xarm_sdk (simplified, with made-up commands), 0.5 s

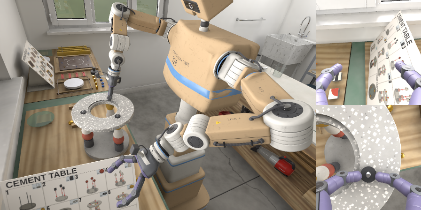R 419 -157 1049, 21 -6 -98, -25 -97 0, 21, tips 0 -19 130, 0 19 130. L 516 382 1103, 81 0 -58, -1 -100 0, 98, tips 0 58 146, 0 -57 146. Base. Camera 573 700 1634, -38 -72 -59, -91 41 8
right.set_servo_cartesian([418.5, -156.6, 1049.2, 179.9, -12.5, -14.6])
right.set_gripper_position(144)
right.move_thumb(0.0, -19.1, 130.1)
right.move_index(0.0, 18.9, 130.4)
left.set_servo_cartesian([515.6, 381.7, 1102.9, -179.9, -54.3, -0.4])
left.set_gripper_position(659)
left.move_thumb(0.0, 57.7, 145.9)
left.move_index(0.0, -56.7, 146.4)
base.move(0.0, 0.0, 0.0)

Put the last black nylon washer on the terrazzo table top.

right.set_servo_cartesian([418.5, -156.2, 1044.1, 179.9, -12.5, -14.6])
right.set_gripper_position(149)
right.move_thumb(0.0, -20.1, 130.2)
right.move_index(0.0, 20.0, 130.6)
left.set_servo_cartesian([515.5, 381.4, 1103.0, -179.8, -54.3, -0.4])
left.set_gripper_position(662)
left.move_thumb(0.0, 57.8, 146.0)
left.move_index(0.0, -56.8, 146.3)
base.move(0.2, 0.2, 0.0)
